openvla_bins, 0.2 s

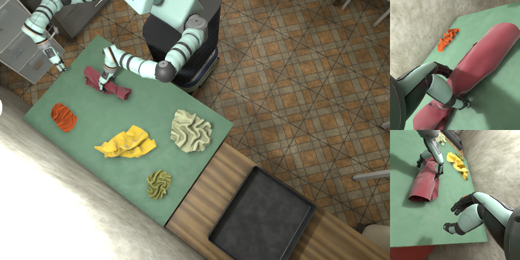R -653 -319 1273, 1 25 97, 42 88 -23, 31, tips 12 18 104, 18 61 105, 3 61 105. L -448 -238 1334, 1 25 97, 64 -75 18, 60, tips 13 -3 105, 18 -76 105, 4 -75 105. Base. Camera 1245, -1 -25 -97

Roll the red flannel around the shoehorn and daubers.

128 128 128 128 128 128 97 128 128 128 128 128 128 128 128 128 129 127 127 128 128 128 191 128 128 128 128 128 128 128 128 128 128 128 128
